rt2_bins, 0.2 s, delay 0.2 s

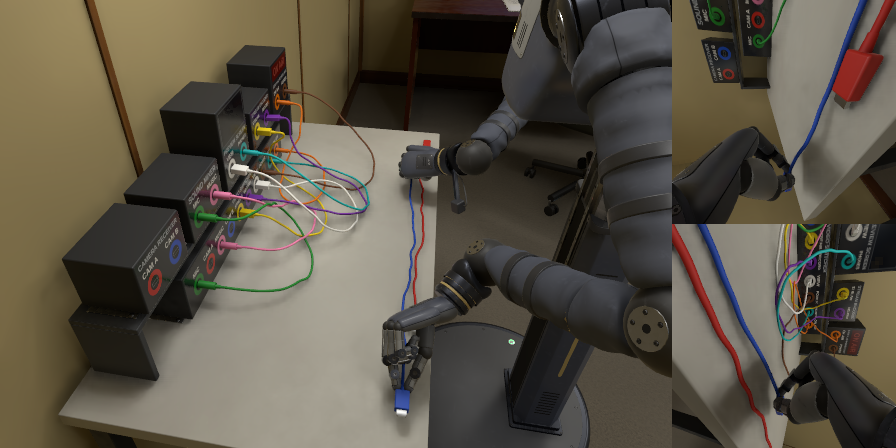R 273 -206 30, 10 -74 -66, 99 9 5, 0, tips 14 38 125, 16 56 126, 7 44 66, -10 42 59, -21 40 53. L 249 390 39, 1 76 -65, -100 -3 -5, 0, tips 14 -38 125, 16 -55 126, 6 -44 67, -10 -42 60, -21 -40 54. Base. Camera 266 829 673, 15 -78 -61, -98 -18 0

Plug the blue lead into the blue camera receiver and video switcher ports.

0 130 129 131 128 128 132 255 128 128 128 128 128 128 128 128 128 128 128 128 128 128 128 130 128 130 128 128 124 255 128 128 128 128 128 128 128 128 128 128 128 128 128 128 128 128 128 128
